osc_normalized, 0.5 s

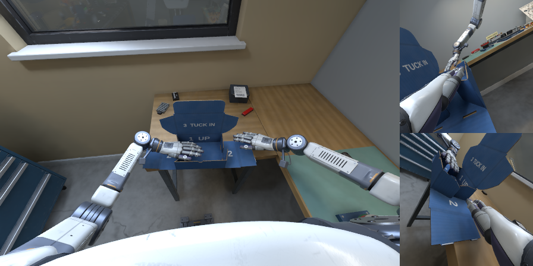R 470 -310 865, 18 20 -96, 59 76 27, 30, tips 55 104 75, 27 145 94, 4 154 102, -17 141 102, -39 120 88. L 446 27 866, -24 -44 -87, 4 89 -46, 28, tips 50 -106 74, 27 -144 96, 5 -154 102, -18 -144 98, -40 -123 85. Base. Head -7 52. Camera 121 -10 1502, 61 -7 -79, -12 -99 0

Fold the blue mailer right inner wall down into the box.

[-0.480, -0.095, -0.012, -0.097, -0.037, -0.149, 0.38, 0.000, 0.000, 0.000, 0.001, -0.006, 0.013, 0.000, 0.000, 0.000, 0.000, 0.000, 0.000, 0.000, 0.000, 0.000, 0.000, 0.000, 0.000, 0.000, 0.000, 0.000, 0.38, 0.014, 0.000, 0.001, 0.000, 0.000, 0.000, 0.000, 0.000, 0.000, 0.000, 0.000, 0.000, 0.000, 0.000, 0.000, 0.000, 0.000, 0.000, 0.000, 0.000]
